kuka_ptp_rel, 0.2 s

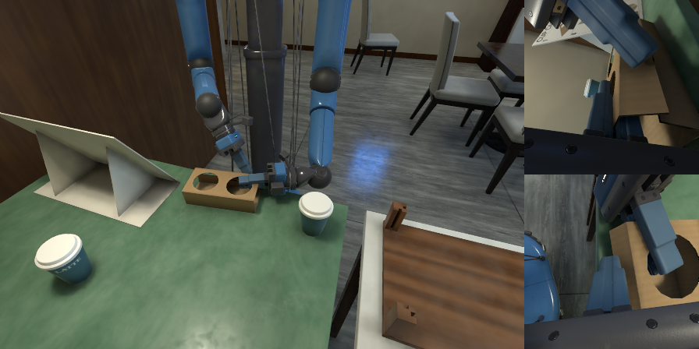R joints -17 -18 113 24 -64 105, 389 -36 54, 36 49 -79, 93 -13 34, 0. L joints -6 7 55 95 -78 -24, 449 -40 59, 13 -99 -2, -9 1 -100, 6. Torso joints 738. Base. Camera 997 55 557, -76 -5 -65, -6 100 -2

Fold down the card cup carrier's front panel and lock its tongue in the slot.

R: PTP_REL {A1 0.05, A2 0.12, A3 -0.41, A4 0.07, A5 0.24, A6 -0.17}
R: GRIP(0.3)
L: PTP_REL {A1 0.06, A2 0.13, A3 -0.42, A4 0.04, A5 -0.26, A6 -1.37}
L: GRIP(0.0)
